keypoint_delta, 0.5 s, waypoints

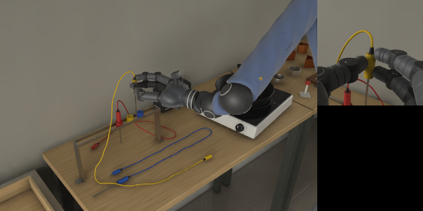R -74 552 986, -87 0 50, 50 -2 87, 7, tips 0 -15 175, 15 15 178, -15 14 178. Base. Camera 1727, -1 54 84, 100 1 0

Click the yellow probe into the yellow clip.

R501500501503500506496500494t500523489i500479491m500480491 B500500500
